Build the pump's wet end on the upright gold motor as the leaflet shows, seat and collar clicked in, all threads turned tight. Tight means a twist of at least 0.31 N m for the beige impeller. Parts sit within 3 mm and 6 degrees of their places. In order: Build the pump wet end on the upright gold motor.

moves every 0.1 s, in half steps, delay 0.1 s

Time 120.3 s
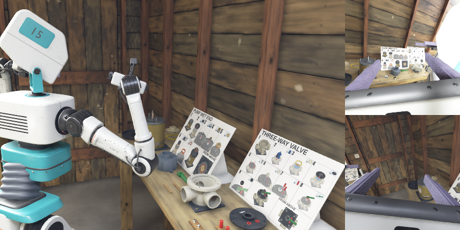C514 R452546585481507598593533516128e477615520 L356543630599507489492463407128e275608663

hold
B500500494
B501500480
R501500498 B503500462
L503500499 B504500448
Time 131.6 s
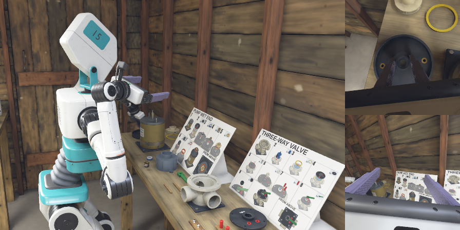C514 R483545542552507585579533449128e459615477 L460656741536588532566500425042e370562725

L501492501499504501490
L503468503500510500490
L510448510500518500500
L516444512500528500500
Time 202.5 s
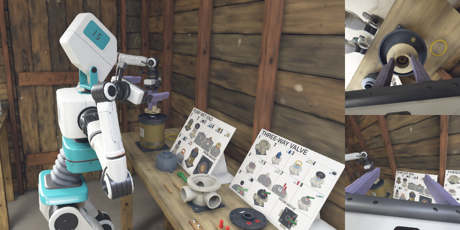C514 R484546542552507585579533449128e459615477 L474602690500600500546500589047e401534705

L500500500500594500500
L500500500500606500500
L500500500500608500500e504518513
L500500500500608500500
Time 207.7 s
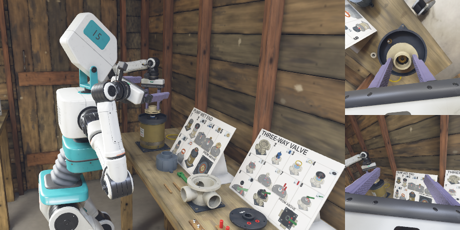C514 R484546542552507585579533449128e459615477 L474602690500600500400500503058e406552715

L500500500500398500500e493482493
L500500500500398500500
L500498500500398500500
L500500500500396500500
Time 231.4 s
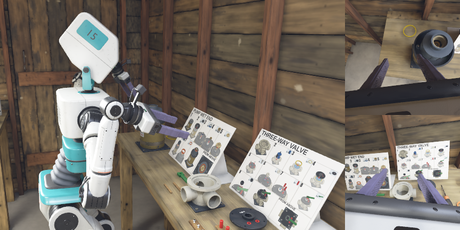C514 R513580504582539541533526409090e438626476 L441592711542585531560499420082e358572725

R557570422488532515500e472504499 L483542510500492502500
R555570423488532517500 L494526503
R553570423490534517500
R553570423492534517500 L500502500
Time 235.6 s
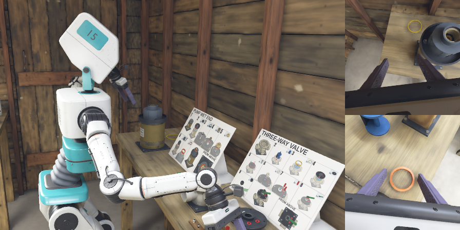C514 R556658439540584462431500427090e458621480 L439598712540586532563500422082e355575725

hold
hold
hold
R500500500500500500460
R500500500500500500460
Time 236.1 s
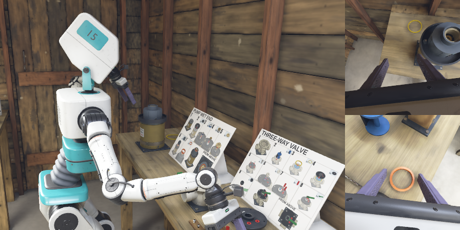C514 R556658439539584462431500428090e458621480 L439598712540586532563500422082e355576725

R500500500500500500460
R500500500500500500460
R500500500500500500490
R500500500500500500490
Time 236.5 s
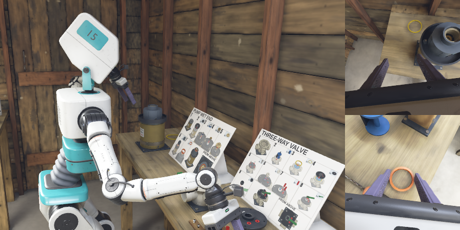C514 R556658439539584462431500428070e458621480 L439598712540586532563500422082e355576725

R499488506500498500490
R498460518e494476485
R498440538500496500500e494470481
R499438568500490500500
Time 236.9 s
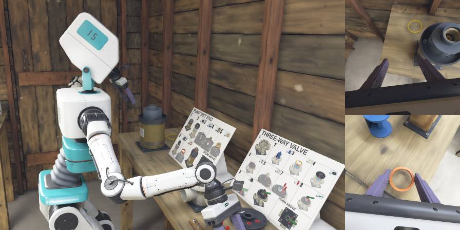C514 R555651443540583462432500426070e457618478 L439598712540586532563500422082e355575725

R498448592502488500500
R497452602502488500500
R497454604502486500500
R497458606502486502500e509466489
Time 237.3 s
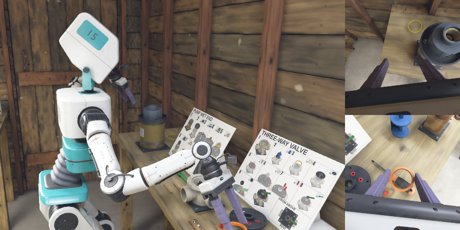C514 R555640464544583467440500420070e458617477 L439598712540586532563500422082e355575725

R497458606502486502500e513456487
R496460608502484500500
R498460608502484500500
R498460608502484500500
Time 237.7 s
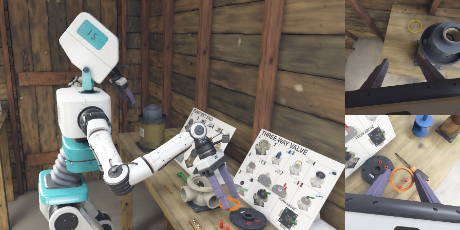C514 R554631488547583471449500414070e462607476 L439598712540586532563500422082e355575725

R497460604502484500500e528436497
R496464594502484500500e532446505
R495468586502486500500e536488520
R496468592502484500500e550518540
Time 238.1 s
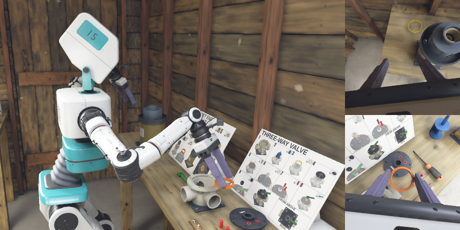C514 R553623508550583477459500409070e470599478 L439598712540586532563500422082e355575725

R495466602502482500500e557514548
R492460608500482500500e557494546
R490460610500480500500e555484548
R488462607502478500500e551478550
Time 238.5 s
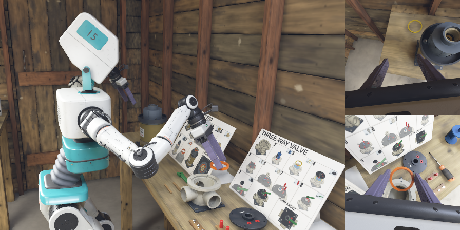C514 R551615532553584484472499404070e482599488 L439598712540586532563500422082e355575725

R486464607502480500500e545470545
R482464607502480500500e543462547
R480466609502478500500e539458548
R478466608502476500500e535452550
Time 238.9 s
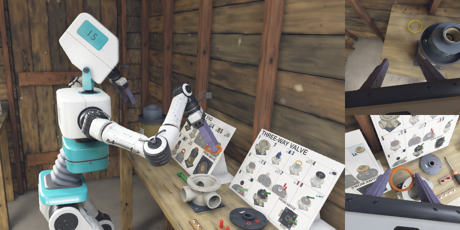C514 R547607555554584493487500401070e492591499 L439598712540586532563500422082e355575725

R476468608500476500500e531448550 Le498500500
R474470608502476500500e525444551
R470470607502476500500e521442551
R466470607502476500500e515436550
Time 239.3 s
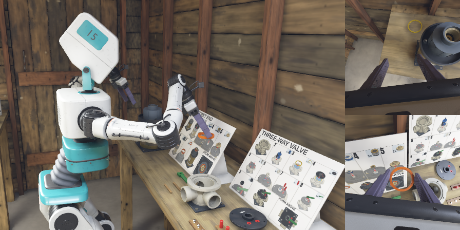C514 R542600579555584502505499400070e498579511 L439598712540586532563500422082e355575725

R464472607502474500500e509430551
R462474607502474500500e506438555
R458476606502474500500e507456561
R455478604500472500500
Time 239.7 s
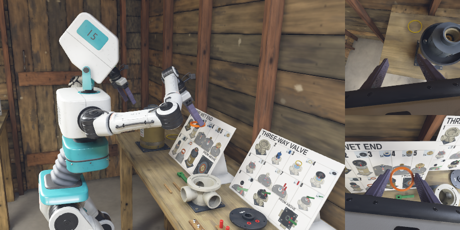C514 R533595602553584513523500403070e500566524 L439598712540586532563500422082e355575725

R453480603500472500500
R451482603502472500500
R449484603502472500500
R445484603502470500500
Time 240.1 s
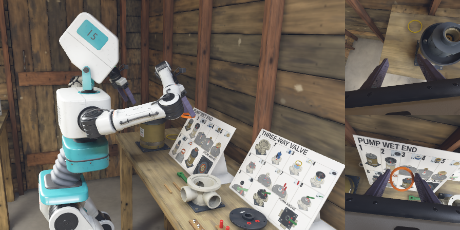C514 R522591625549584523543500410070e501562540 L439598712540586532563500422082e355575725

R443486602502470500500
R441488600502470498500
R439490598502470498500
R437494598500470500500
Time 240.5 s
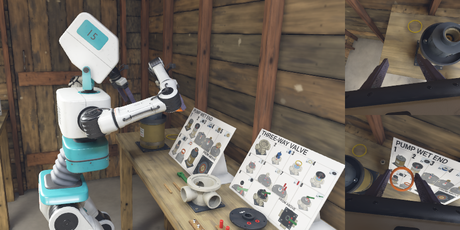C514 R509588647543584534562500422070e498559557 L439598712540586532563500422082e355575725

R435496598500468500500
R433498595502468500500
R434498593502468500500
R432502593502466500500
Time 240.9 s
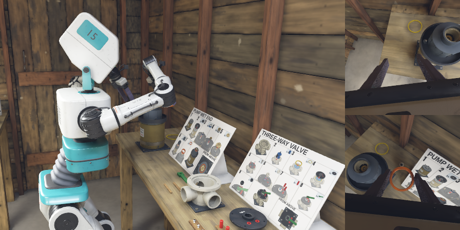C514 R495587668533584543579500439070e492558572 L439598712540586532563500422082e355575725

R430504593502466500500
R434508585502468500500
R441510576502472500500
R453516559502476500500
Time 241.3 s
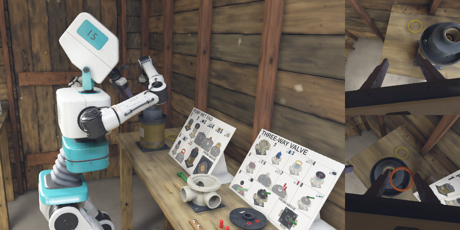C514 R480589687522584549591500460070e484559586 L439598712540586532563500422082e355575725

R465520541502482500500
R482514522502488500500
R493504509
hold
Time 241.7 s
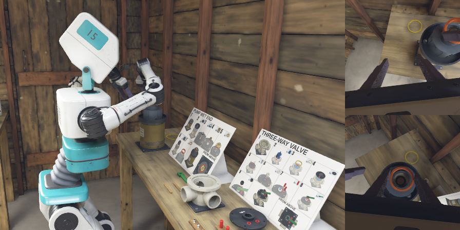C514 R475592693517584552595500469070e482561590 L439598712540586532563500422082e355575725

hold
hold
R502504498
R500508496
R500512496
